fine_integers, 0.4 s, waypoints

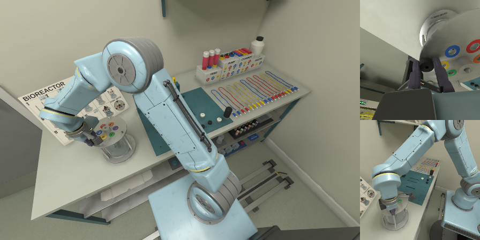R 443 350 190, 0 0 -100, 77 -64 0, 24. Base. Camera 8 151 710, 56 -28 -78, -45 -90 0
44252,35037,19041,-28466,-13263,-49,2442,0,0,0

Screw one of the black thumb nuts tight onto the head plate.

45165,35371,19035,-31408,777,-58,0,3,10,0
